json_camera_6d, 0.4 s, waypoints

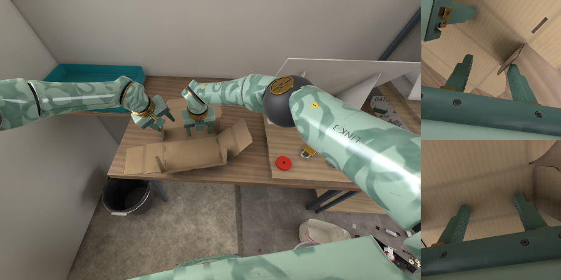R -44 -34 724, -2 48 88, 98 -14 10, 69. L -172 -63 679, 25 30 92, -81 58 3, 54. Base. Head -9 54. Camera 584, 0 -58 -81
{"right": {"position": [-0.044, -0.034, 0.724], "rotation": [-0.173, -0.865, 0.470, 0.985, -0.143, 0.099], "gripper": 0.069}, "left": {"position": [-0.172, -0.063, 0.679], "rotation": [0.527, 0.755, -0.389, -0.812, 0.582, 0.029], "gripper": 0.054}, "base": [0.000, 0.000, 0.000], "head": [-0.151, 0.950]}

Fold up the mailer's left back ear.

{"right": {"position": [-0.044, -0.028, 0.733], "rotation": [-0.169, -0.863, 0.476, 0.986, -0.140, 0.096], "gripper": 0.070}, "left": {"position": [-0.148, -0.052, 0.695], "rotation": [0.527, 0.755, -0.389, -0.812, 0.583, 0.032], "gripper": 0.035}, "base": [0.000, 0.000, 0.001], "head": [-0.152, 0.950]}
